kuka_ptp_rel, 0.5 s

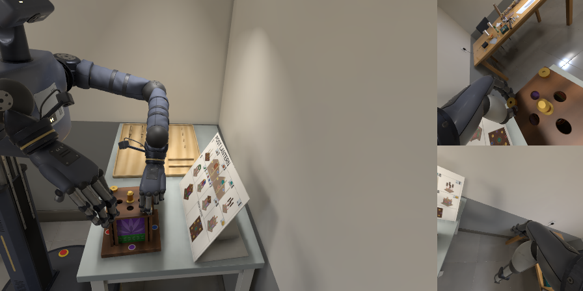R joints 94 95 -62 126 82 -90 45, 399 -421 417, 0 0 -100, 97 -26 0, 96, tips 15 -12 123, 21 106 124, 4 106 125, -13 107 122, -28 104 102. L joints 79 9 -93 89 84 -49 -8, 453 -148 173, 0 0 -100, -6 100 0, 17, tips 16 -32 124, 23 -63 125, 6 -64 125, -10 -43 56, -22 -41 51. Torso joints 763. Base. Camera 615 -836 817, 5 87 -50, 99 1 11

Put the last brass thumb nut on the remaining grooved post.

R: PTP_REL {A1 -0.07, A2 0.07, A3 -0.08, A4 -0.04, A5 -0.04, A6 0.15, A7 -0.06}
L: PTP_REL {A1 -2.02, A2 -13.82, A3 6.27, A4 -28.91, A5 24.68, A6 -29.92, A7 -65.95}
L: GRIP(2.0)
L: SET_thumb({thumb_x -1.4, thumb_y 0.7, thumb_z 0.9})
